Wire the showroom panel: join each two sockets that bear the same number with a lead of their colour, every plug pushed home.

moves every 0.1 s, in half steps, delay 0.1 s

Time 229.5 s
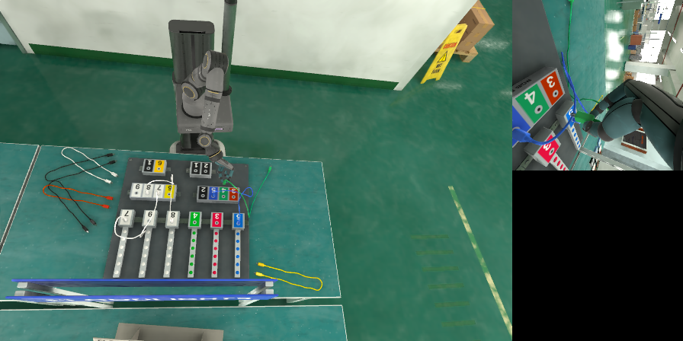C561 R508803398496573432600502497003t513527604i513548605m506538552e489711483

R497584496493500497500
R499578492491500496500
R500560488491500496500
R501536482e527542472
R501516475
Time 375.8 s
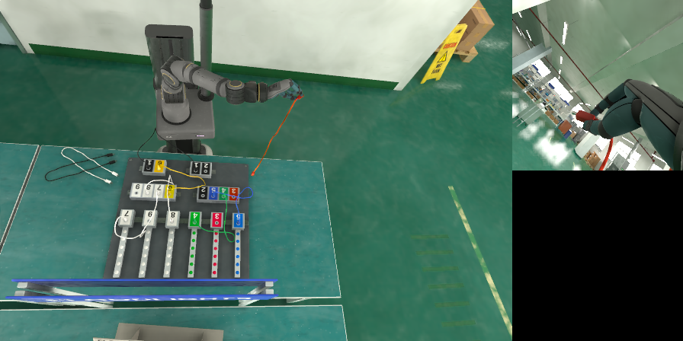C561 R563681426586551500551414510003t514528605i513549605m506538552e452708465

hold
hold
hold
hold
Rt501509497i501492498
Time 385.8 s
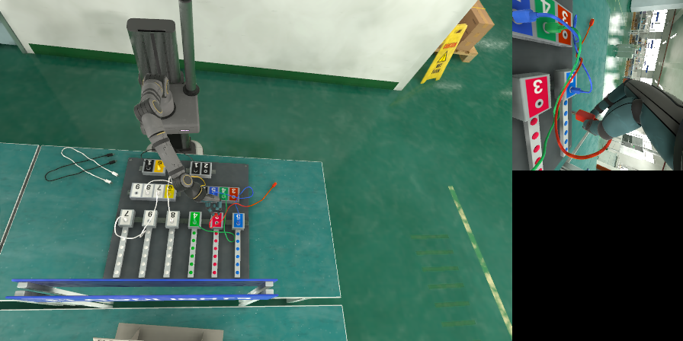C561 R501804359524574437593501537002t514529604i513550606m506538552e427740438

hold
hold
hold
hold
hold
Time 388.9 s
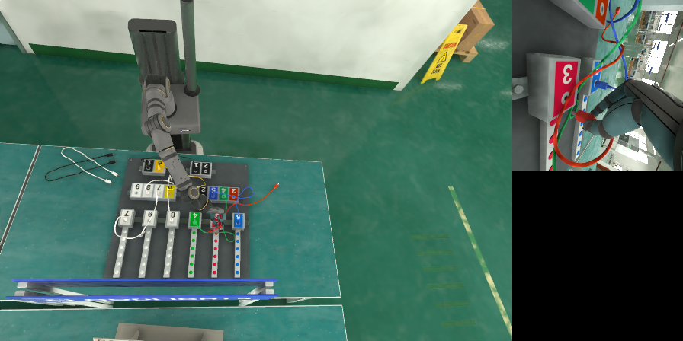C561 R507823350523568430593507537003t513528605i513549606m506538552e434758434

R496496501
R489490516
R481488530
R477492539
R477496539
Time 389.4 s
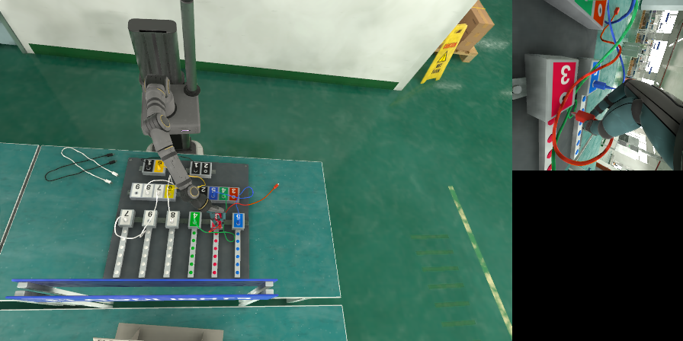C561 R507822352523568430593507536003t513528605i513549606m506538552e433756434

R480498532
R486500523
R490500514
hold
hold
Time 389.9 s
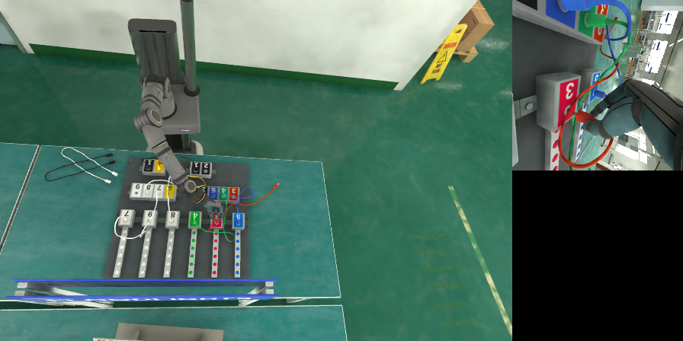C561 R503821358523568430593507536003t513528605i513549606m506538552e425750434

hold
R500482500
R500464502
R503438506t501509497
R507418507
R515396514
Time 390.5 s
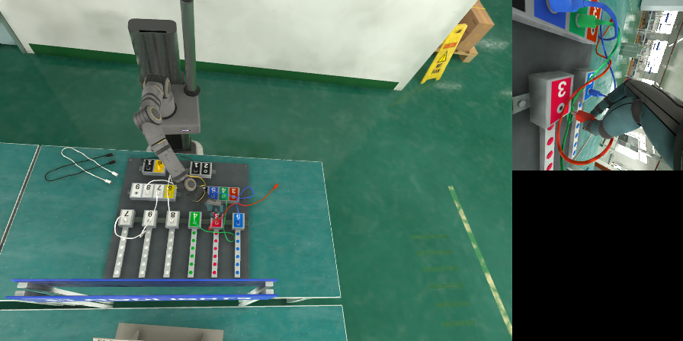C561 R503816359522568430593507536003t514528605i513549606m506538552e425746435

R526384518e525426538
R540380529e535426544
R556384536
R572400548
R585416553
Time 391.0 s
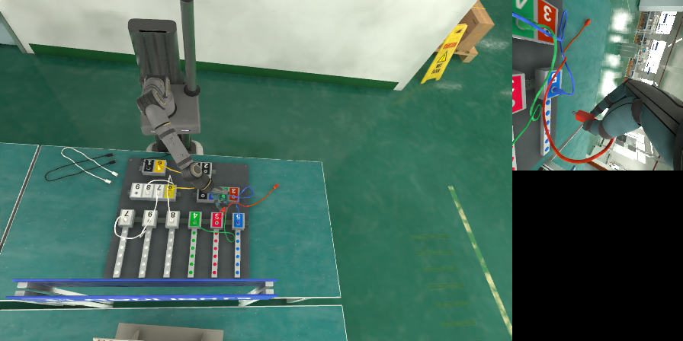C561 R510792363523568430593507536003t514528605i513549606m506538552e431731444

R597434561
R603452564
R608478567
R606506566
R581548552
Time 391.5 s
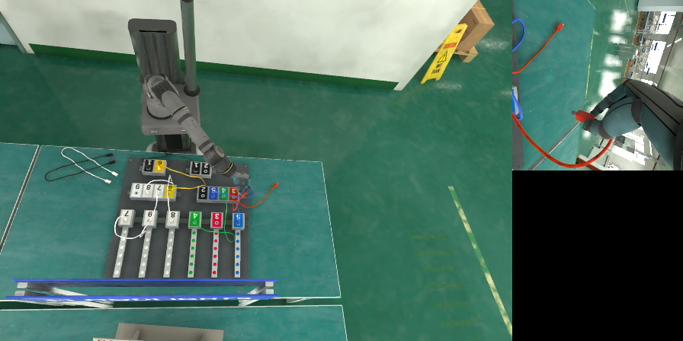C561 R531779377522568430593507536003t514528605i513549606m506538552e444725452

R547584534
R490592502
R442576474
R405538450
R391508439
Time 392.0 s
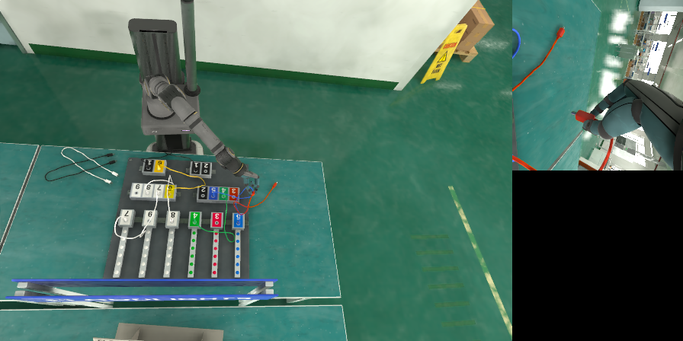C561 R540792383522568430593507536003t514528605i513549606m506538552e447731450

R385494430
R386496425e435508478
R392518424
R404542430
R422576443
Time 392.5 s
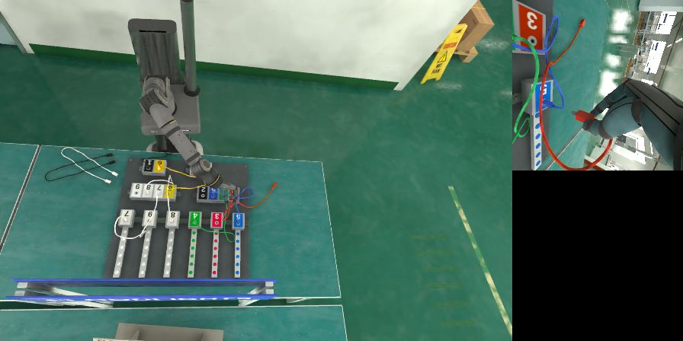C561 R517795369523568430593507536003t514528605i513549606m506538552e431733443

R441598458
R465602476
R484590489
R496568499
R500548502
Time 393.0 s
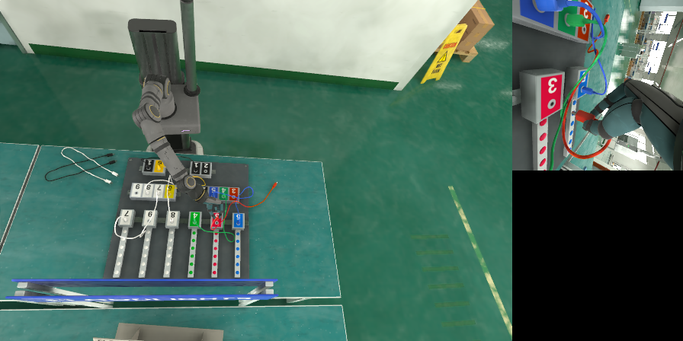C561 R503815358523568430593506537003t514528605i513549606m506538552e425746435

hold
R500510500
hold
R498500500
hold
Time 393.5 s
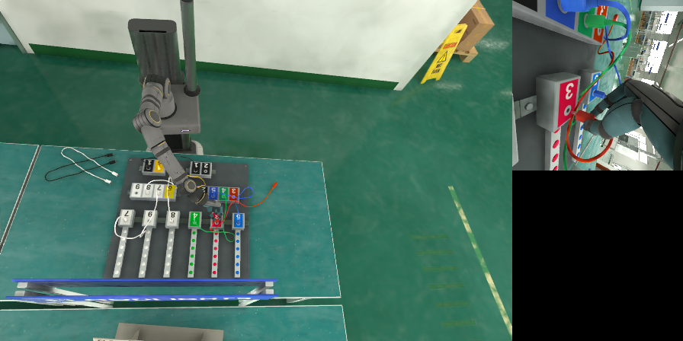C561 R503821358523568430593507536003t514528605i513549606m506538552e424751434

hold
R498502500502500500500
R498506502504500499500
R498506502
R498506500
R500504500
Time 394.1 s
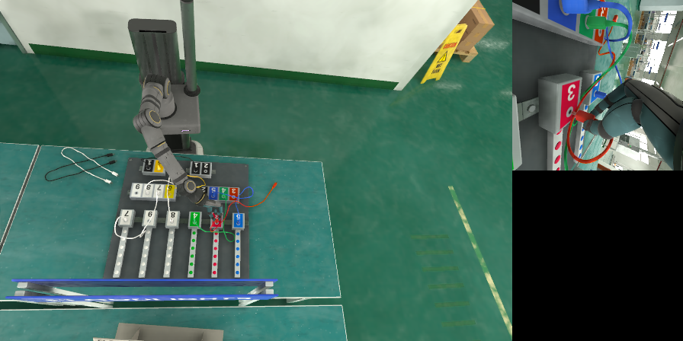C561 R503822359523569431593506536003t514528605i513549606m506538552e424751434

R500506500
R500506500
R498506500500502500500
R500506500500516500500
R502506502500530500500
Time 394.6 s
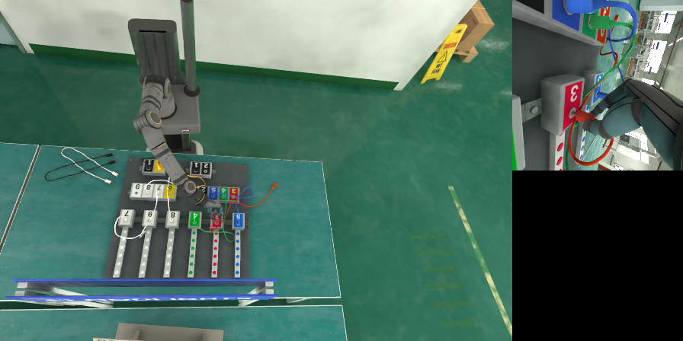C561 R503823358523569431593506536003t514528605i513549606m506538552e425752434

R504506501500542500500t502510497i502489496
R504506501500546500500t503511496i502487495
R502506502500546500500t503513496i502486495
R502504502500546500500t504515495i503485494
R502504500500546500500t504517494i503484493
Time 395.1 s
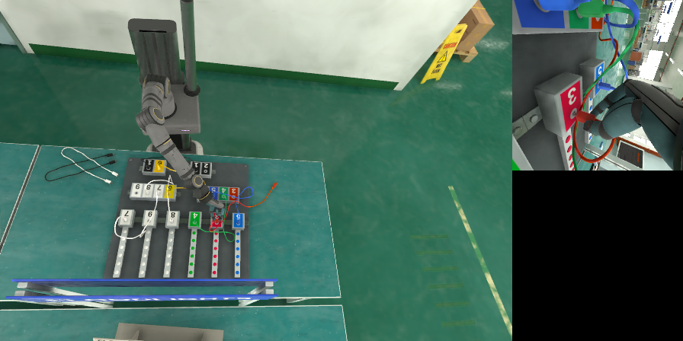C561 R503824358505569428599506512002t513528604i513549605m506538552e429748435

R502504500502544500500t504518494i503483493e558482518
R502504498500532500500
hold
R498504498
hold
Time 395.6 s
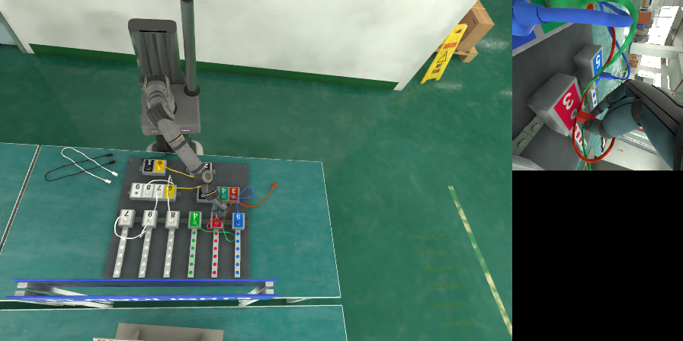C561 R503824359484569429598505483002t513529605i513549605m506538552e438744438

hold
R494508499502488500500t504521491i504479490
R492510499502474500500t505530484i506470483m500500501
R490512500502464500500t506532483i507469482
R489514498500460502500i507469481
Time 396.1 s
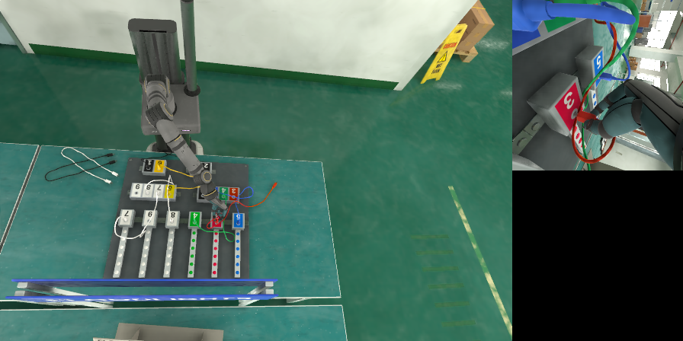C561 R503824359486569429599505485001t513529604i513549605m506538552e435745438

R489516498500458502500i507468481
R489516496500458500500
R489518496502460500500
R489520494502460500500
R489520494502460502500
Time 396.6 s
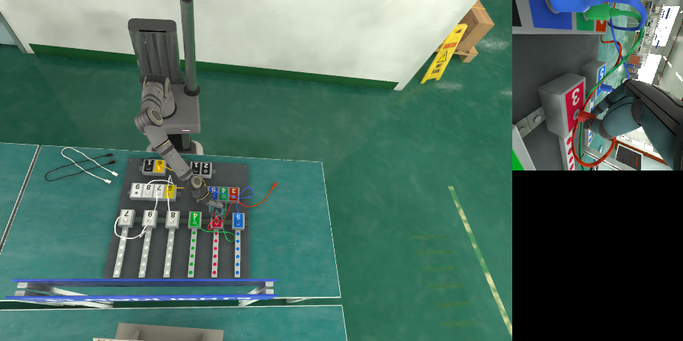C561 R503825359508568427599505515001t514530604i513549605m506538553e425751434

R489520494502462502500t504531483m500500499
R491518494502472502500
hold
hold
hold
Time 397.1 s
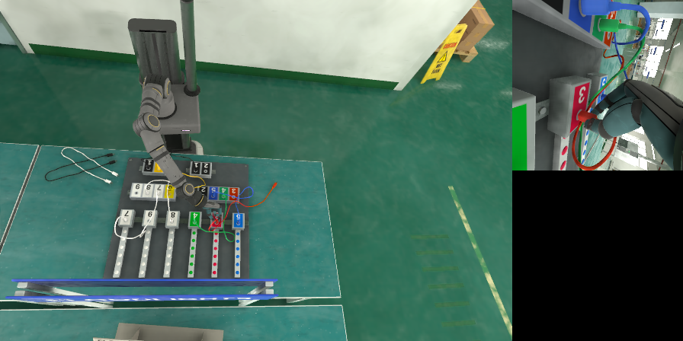C561 R502826358526569432591505540000t513531604i513550606m506538552e423757433

hold
R498506498t502516494i503482493
R498500500t500499500i500499500
R498500502i500501500
R497500505t500499500i500501500
R490496512t500499499i500501499
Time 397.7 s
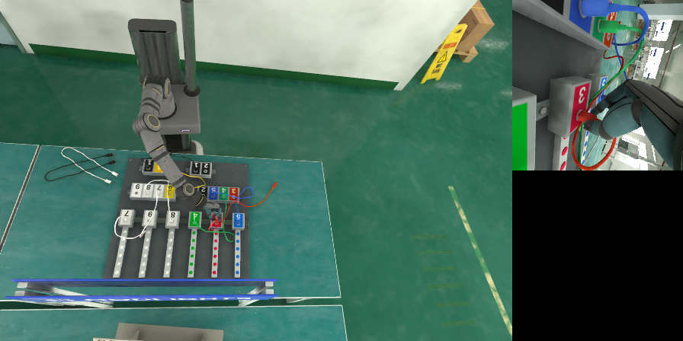C561 R502826358527569433591505541004t513529604i513552606m506538552e423757433

R484490521t500498499i500502499
R481470528t500494500i500505499m500499504
R479448530m500499503
R480424532510506498500i500502500m499499506
R482414536520510498500m499500505e492412532
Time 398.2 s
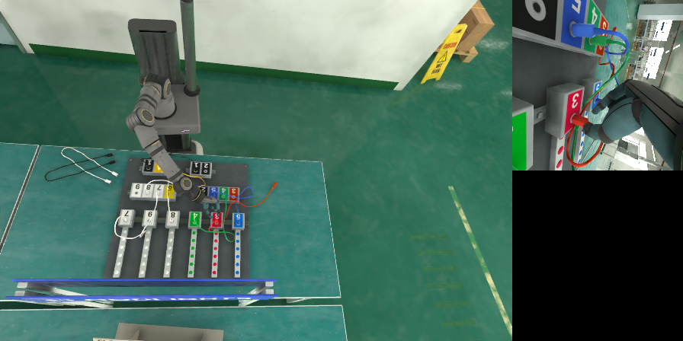C561 R499820363526569433591505541011t512524604i513557605m506537555e418751434

R491420538530514496500m500501504e509416535
R501436538536518495500i500499500m500501503
R511458535540520495500m500500502
R518472529540520495500
R523484526540520495500m500500501
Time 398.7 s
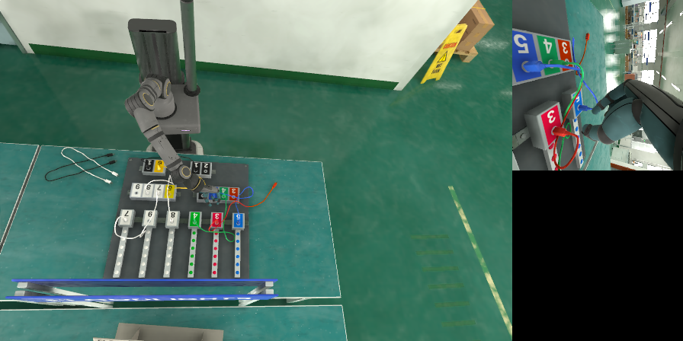C561 R498807372521583448595494529011t512523604i513557605m505537561e419734441

R525492524540520495500m500500501
R524496522540518495500
R524498522540518495500
R524498522540520495500
R524498522540520495500
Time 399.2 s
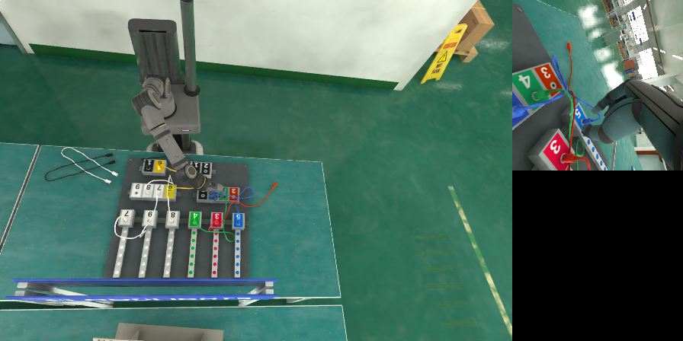C561 R503805378519594470598485513011t512523604i513556605m505537562e426732442

R524500522540520495500
R524500522540520495500
R522500522540520495500
R522498522540520495500
R524498522540520495500
